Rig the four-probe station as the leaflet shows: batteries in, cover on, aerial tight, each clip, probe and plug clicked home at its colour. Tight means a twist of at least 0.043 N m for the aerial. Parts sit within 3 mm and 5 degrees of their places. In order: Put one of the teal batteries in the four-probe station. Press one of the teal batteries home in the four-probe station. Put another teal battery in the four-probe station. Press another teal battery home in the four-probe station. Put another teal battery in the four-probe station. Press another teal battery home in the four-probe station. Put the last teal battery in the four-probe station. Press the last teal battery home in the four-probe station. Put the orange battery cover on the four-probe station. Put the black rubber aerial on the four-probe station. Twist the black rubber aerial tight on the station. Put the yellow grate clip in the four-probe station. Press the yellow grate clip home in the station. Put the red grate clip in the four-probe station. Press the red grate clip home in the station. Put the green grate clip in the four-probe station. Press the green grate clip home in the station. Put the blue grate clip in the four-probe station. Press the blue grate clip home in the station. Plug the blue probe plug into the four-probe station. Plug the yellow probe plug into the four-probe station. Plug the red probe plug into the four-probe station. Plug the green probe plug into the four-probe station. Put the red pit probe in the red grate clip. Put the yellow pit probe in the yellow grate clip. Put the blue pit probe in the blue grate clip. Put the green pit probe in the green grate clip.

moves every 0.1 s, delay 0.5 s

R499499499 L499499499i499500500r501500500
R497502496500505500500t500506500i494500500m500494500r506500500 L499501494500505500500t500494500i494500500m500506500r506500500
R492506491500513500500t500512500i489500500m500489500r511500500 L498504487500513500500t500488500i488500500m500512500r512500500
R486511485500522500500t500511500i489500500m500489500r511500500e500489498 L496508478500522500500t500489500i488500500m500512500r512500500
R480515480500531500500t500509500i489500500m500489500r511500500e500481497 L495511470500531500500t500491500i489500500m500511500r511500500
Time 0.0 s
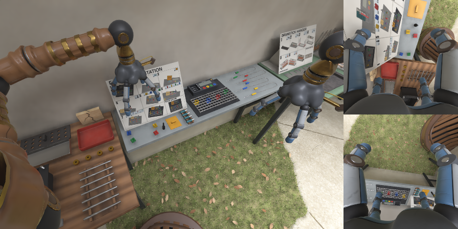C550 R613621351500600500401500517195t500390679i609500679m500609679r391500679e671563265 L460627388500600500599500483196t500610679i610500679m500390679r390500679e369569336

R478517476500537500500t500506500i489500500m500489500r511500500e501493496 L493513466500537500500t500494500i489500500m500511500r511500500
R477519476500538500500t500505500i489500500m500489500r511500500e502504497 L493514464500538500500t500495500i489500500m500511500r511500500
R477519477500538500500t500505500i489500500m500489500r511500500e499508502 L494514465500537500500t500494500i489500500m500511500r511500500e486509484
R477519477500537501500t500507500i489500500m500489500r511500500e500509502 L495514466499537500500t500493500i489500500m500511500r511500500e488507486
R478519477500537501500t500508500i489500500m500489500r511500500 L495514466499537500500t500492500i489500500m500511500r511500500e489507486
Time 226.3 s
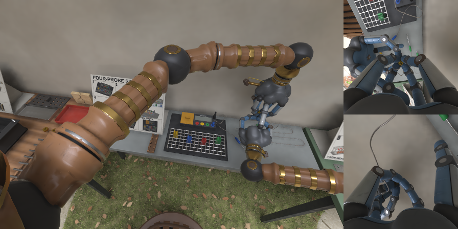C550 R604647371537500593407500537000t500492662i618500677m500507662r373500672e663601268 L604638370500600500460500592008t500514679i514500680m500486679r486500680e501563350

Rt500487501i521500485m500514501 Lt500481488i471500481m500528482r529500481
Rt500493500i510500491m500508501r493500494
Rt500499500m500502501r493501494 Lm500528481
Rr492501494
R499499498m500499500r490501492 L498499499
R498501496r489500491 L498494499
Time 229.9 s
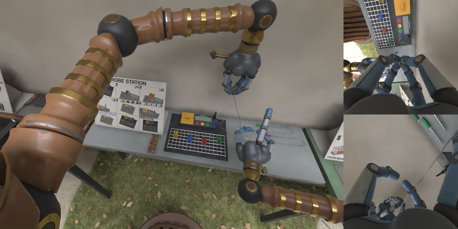C550 R598649353537500593407500537017t500482663i646500657m500518663r354500657e663615252 L562613382501600502451499587007t500513679i513500680m500487679r487500680e458549364

L488559501500497499500e492534500
Re500500501 L488554501500497499500e495531499
L490549501501497500500e498526499
L492538501501498500500
L495523501
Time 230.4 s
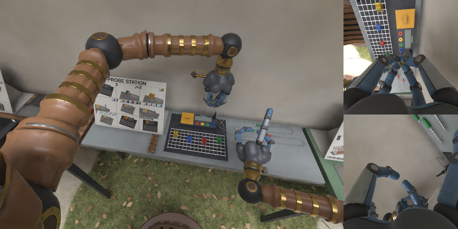C550 R598649353537500593407500537017t500482663i646500657m500518663r354500657e662615251 L551643385500600501446499584007t500513679i513500680m500487679r487500680e448565366

L496511500
hold
hold
L499499499
L499499499500499500500
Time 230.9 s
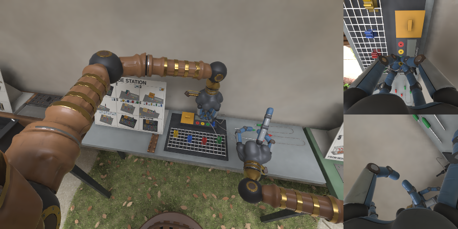C550 R598648353537500593407500537017t500482663i646500657m500518663r354500657e663614251 L547666386500600501443499582007t500513679i513500680m500487679r487500680e446577365

hold
hold
L499505499
L500510499
L500511500500500499500
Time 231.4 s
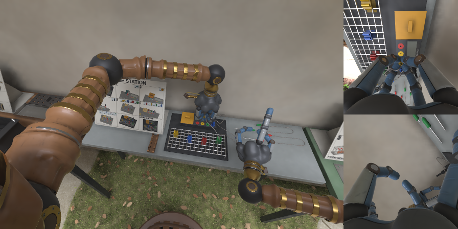C550 R598648353537500593407500537017t500482663i646500657m500518663r354500657e663614252 L547667386500600501442499582007t500513679i513500680m500487679r487500680e446577365

L499509500
L498507500
L499505499
L499504499
L499503499
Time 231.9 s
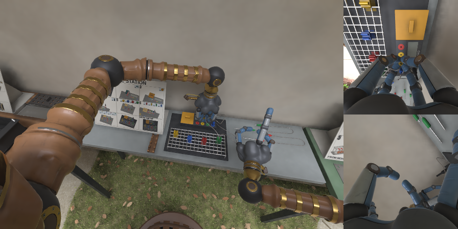C550 R598648353537500593407500537017t500482663i646500657m500518663r354500657e663614252 L547671386501600501442500582007t500513679i513500680m500487679r487500680e446580365

L499502499
Le504498500
hold
hold
L499503499
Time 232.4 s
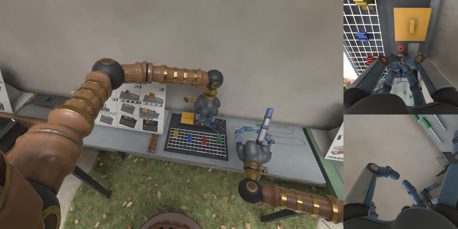C550 R598648353537500593407500537017t500482663i646500657m500518663r354500657e663614252 L547674387501600501442500582007t500513679i513500680m500487679r487500680e446582365

L499505499
L499507499
L499507499
L499508499
L499510499
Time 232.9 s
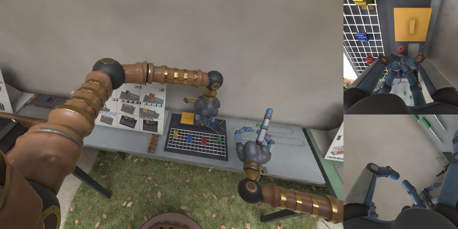C550 R598649353537500593407500537017t500482663i646500657m500518663r354500657e663615252 L547675387501600501442500582007t500513679i513500680m500487679r487500680e447582365

hold
hold
hold
R508499503493501503500 L499502499t500484490i475500483m500524484r525500483
R518498507486502506500 L499500498t500495495i489500491m500511492r511500491
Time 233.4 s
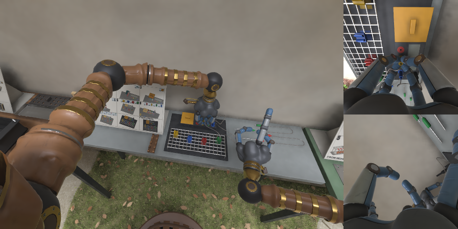C550 R598649353537500593407500537017t500482663i646500657m500518663r354500657e663615252 L547677387501600501442500582006t500513679i513500680m500487679r487500679e447584365

R523496508482502508500e512476483 L500500498t500507499i505500498m500495498r495500498
R523496508481502508500 L500499499t500511500i511500500m500489500r489500500
R523496508481502509500 Lt500511501i512500501m500487501r488499501
R522497509481504510500 L498496499
R521497508481507511500 L498493499t500501501i503500501m500496501r497500501
R520498508481509511500 L499490499t500499500
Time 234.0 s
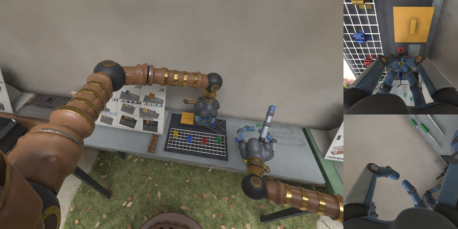C550 R603649355539515591408500539017t500482663i646500657m500518663r354500657e666608247 L547677386501600501442500582008t500514678i514500679m500487678r486500679e447584364

R520498508482509512500e502476516 L499489499i499500500m500501500r501500500
R520499509481511512500 L498488499
R521500509481512513500 L498487499
R521500510481512514500 L499487499
R522502511482518517500 L500484499e502491501
